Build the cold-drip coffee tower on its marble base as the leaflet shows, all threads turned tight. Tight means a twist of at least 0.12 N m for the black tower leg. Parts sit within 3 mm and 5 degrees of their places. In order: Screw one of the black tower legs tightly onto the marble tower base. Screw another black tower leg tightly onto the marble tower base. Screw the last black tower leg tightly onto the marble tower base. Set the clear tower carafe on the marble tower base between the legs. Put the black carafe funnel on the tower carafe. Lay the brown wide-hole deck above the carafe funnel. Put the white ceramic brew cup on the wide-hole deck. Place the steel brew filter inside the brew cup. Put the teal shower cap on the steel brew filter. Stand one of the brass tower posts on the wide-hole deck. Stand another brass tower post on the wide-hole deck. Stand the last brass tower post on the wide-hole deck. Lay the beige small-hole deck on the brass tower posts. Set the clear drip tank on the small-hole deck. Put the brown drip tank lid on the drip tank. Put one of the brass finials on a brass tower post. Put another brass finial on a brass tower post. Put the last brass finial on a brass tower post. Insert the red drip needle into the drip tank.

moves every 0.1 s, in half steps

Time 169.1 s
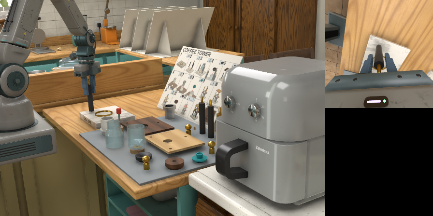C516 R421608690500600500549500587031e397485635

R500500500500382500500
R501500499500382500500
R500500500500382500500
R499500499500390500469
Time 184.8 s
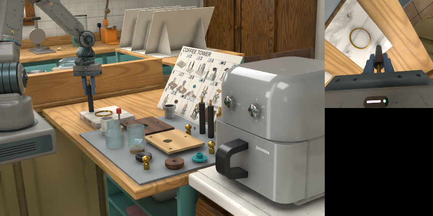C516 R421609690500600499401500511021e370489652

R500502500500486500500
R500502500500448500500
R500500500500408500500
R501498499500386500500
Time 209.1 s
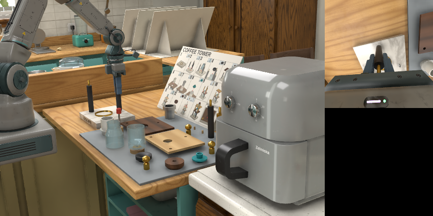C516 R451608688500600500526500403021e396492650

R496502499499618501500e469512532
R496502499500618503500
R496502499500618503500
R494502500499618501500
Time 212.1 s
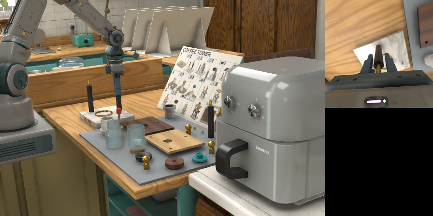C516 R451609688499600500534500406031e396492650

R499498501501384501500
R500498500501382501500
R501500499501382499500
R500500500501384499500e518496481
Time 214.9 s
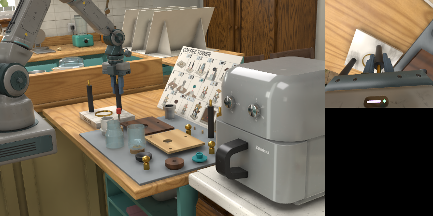C516 R451609688499600500584501445021e400491646

R497502497500620500500
R497502497499618501500
R497502497499618501500
R496502499499618501500
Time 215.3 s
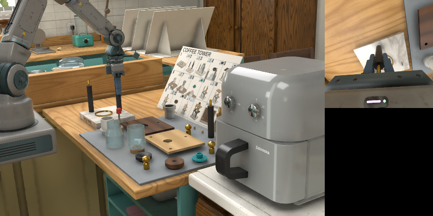C516 R451609688500600500516500401021e395493651

R496502499499618501500e469514532
R496502499500618503500
R496502499500618503500
R496502499500618503500
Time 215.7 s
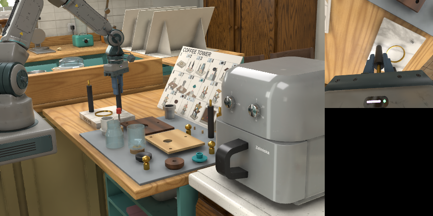C516 R451609688500600500439500421021e389495657

R496502499499618501500e468522536
R496502499499620501500
R496502499499620501500
R496504499500618503500
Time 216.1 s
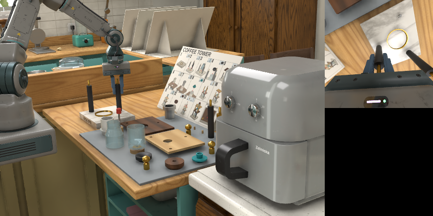C516 R451609688500600500400500492021e383500664

R496504499500610503500
R496504499499572501500
R497504500499530501500
hold
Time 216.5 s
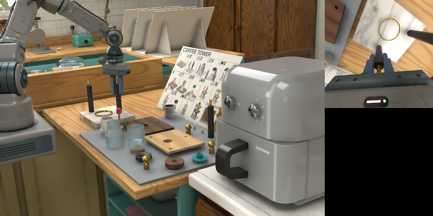C516 R451609688500600500410500543021e379503668

hold
R496504499500496503510
R496504499500484503500
R496502499500446503500
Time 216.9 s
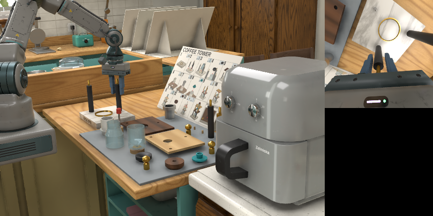C516 R451609688499600500408499540031e380503668

R501500499500408500500e519482480
R503498500501388499500
R500500500501384499500
R500500500500384500500
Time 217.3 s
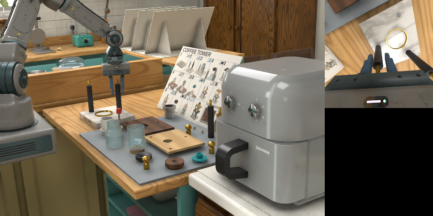C516 R451609688500600500404499472031e384498662

R500500500500382500500
R501498501500382500500
R500498500501384501500
R500498500500384500500
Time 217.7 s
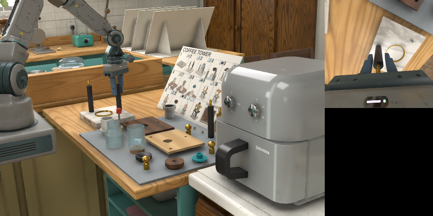C516 R451609688499600500455499411031e390495656

R500500500500384500500e524488476
R500500500500382500500
R500500500500382500500
R501498499500384500500
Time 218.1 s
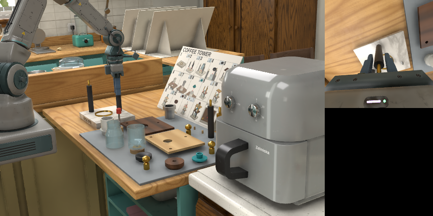C516 R451609688499600500534500406031e396492651

R500500500500384500500
R500500500501384501500
R500500500501382501500
R500498500500384500500e519498480
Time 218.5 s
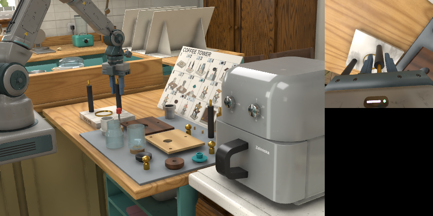C516 R451609688499600500592501460031e401491645

R500498500500384500500
R500500500500384500500
R501500499501382499500
R500500500501382499500
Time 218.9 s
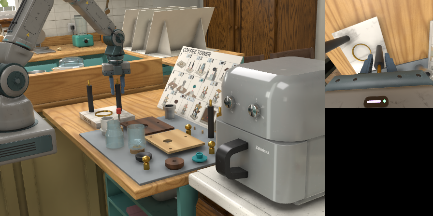C516 R451609688499600500592501539031e406491641

R499500501500384500500
R500500500500384500500
R501500499500384500500
R500500500500382500500e521502481
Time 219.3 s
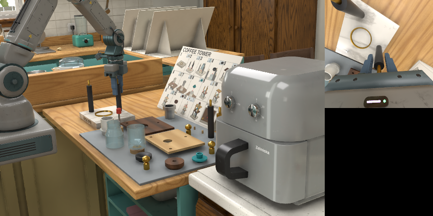C516 R450609688499600500535500594031e411491636

R500500500500390500485
R500500500500424500500
R500500500500472500500
R500500500500536500500
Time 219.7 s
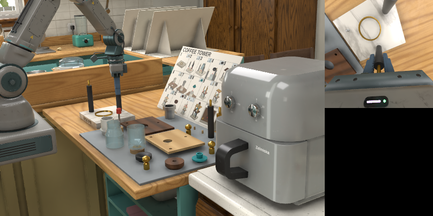C516 R450609688499600500482500598021e414491634

R500500500500586500494
R500500500500612500500
R500500500500618500500
R500500500500620500500
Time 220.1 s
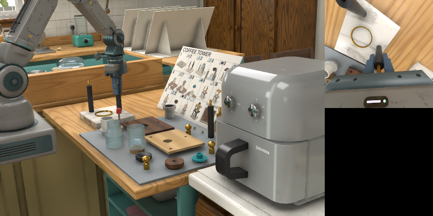C516 R450609689499600500548501588021e410491637

R499500499500620500500e472498526
R499500499500618500500
R499500499500618500500
R499500499500618500500
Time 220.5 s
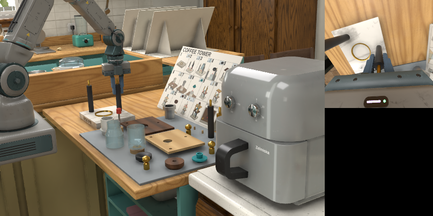C516 R451609689499600500597501524021e405491642

R497500497500618500500
R497502497500618500500
R497502497500620500500e471506527
R497502497500620500500
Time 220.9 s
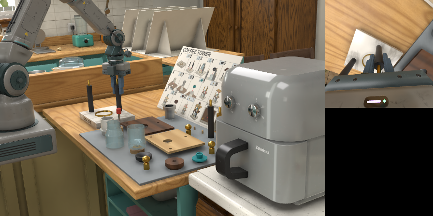C516 R451609689499600500584500445021e400491647

R496502496500618500500
R496502496500618500500
R494502497499618501500
R494502497499618501500e469512532
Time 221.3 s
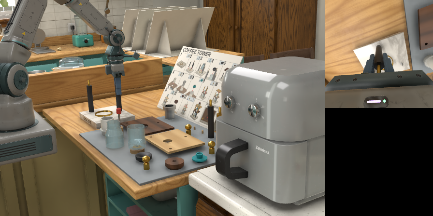C516 R451609688500600500516500401021e395493652

R494502497500618503500
R494502497499618501500
R496502499499618501500
R496502499499620501500
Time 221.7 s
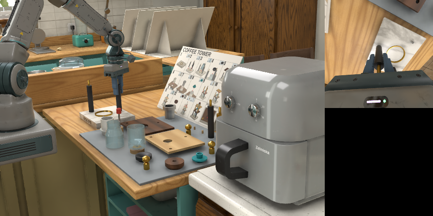C516 R451609688500600500439500421021e389495657

R496502499499620501500e468522536
R496502499499618501500
R496502499499618501500
R496504499499618501500
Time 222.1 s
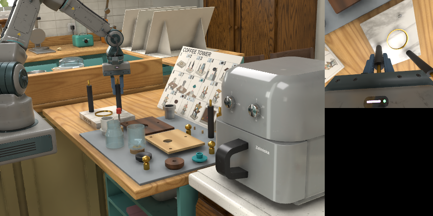C516 R451609688499600500400499492021e383500664

R496504499499610501500
R496504499499572501500
R497502500499530501500
hold
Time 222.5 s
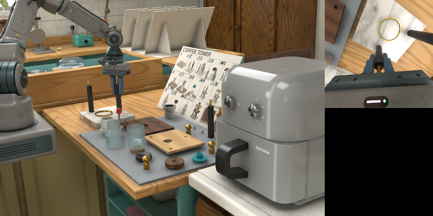C516 R451609688500600500410500543021e379503668

hold
R497504500500496503510
R497504500500486503500
R499502499500448500500e510492490
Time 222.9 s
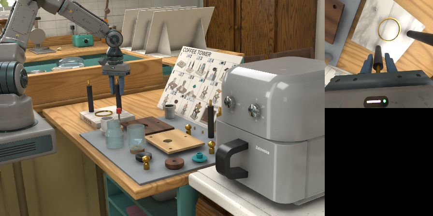C516 R451609688499600500408499540031e380503668

R501498499500410500500
R500498497500388500500
R503498500500384500500
R500500500501382499500
